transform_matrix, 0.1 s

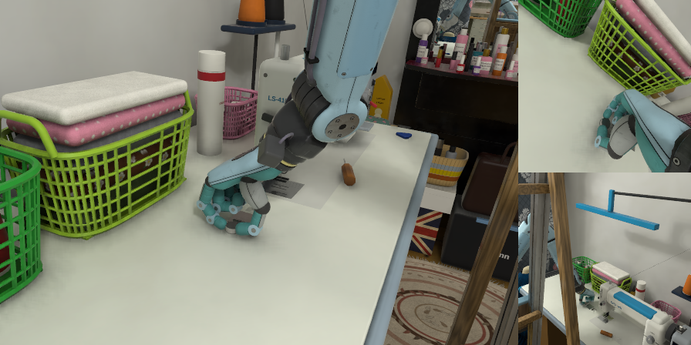R 181 -603 0, 0 0 -100, 0 -100 0, 7, tips 18 30 107, 18 61 109, 6 44 67, -10 41 60, -21 41 54. Camera 660 -359 324, -85 -36 -39, -42 90 7
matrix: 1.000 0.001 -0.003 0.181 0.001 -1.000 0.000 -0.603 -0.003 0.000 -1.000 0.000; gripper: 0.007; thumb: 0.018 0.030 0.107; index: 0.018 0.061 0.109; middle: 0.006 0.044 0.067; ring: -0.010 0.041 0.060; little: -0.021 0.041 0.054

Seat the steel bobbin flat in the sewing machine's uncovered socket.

matrix: 0.999 0.001 -0.035 0.166 0.001 -1.000 -0.003 -0.603 -0.035 0.003 -0.999 0.017; gripper: 0.000; thumb: 0.017 0.032 0.105; index: 0.018 0.056 0.107; middle: 0.006 0.043 0.067; ring: -0.010 0.040 0.060; little: -0.020 0.040 0.055
